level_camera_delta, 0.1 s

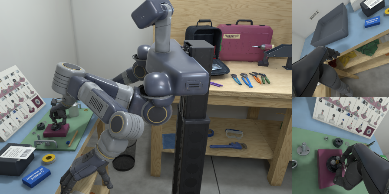R -447 643 1049, -4 99 -9, -86 1 50, 11, tips 18 28 106, 18 64 107, 6 44 67, -10 41 59, -22 41 53. L -160 517 505, 0 100 0, 100 0 9, 96, tips 15 12 123, 21 -106 124, 4 -106 125, -13 -107 122, -28 -104 102. Base. Camera 699, 0 42 91, 100 -1 0

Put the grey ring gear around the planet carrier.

R500498500500500500501t500500500i499501500m500500504r500499503l500500501
